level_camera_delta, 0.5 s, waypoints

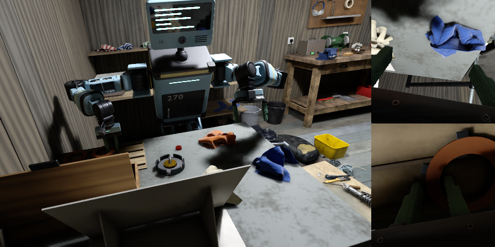R -394 533 922, 0 100 -1, -95 0 -31, 32. L 249 385 840, 3 85 -52, 100 1 7, 110. Base. Camera 558, -3 42 91, 100 7 0

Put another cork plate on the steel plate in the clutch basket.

R500497500500500500469 L500500500 B500500500
